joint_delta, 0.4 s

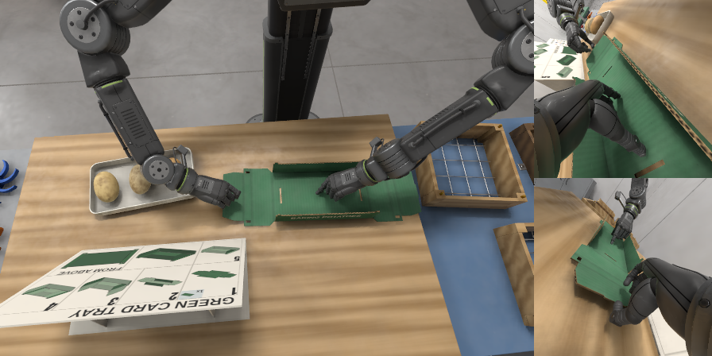R joints 42 65 -81 82 150 -39 -107, 442 -278 29, 11 29 -95, 32 90 31, 18, tips 13 17 92, 14 59 91, 5 36 62, -8 34 56, -18 33 50. L joints 75 25 -120 87 97 -22 -43, 454 23 12, 11 5 -99, 5 100 6, 62, tips 13 11 103, 13 -91 103, 5 -36 63, -8 -34 56, -18 -33 50. Torso joints 799. Base. Camera 685 -216 745, -37 6 -93, 12 99 2

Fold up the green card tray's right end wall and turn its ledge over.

R448501584513461481536482t503510497i499500500m500501500r500500500l501500500 L501485488486490494516498t500500500i503501500m500500500r500500500l500500500 T499 B500500500
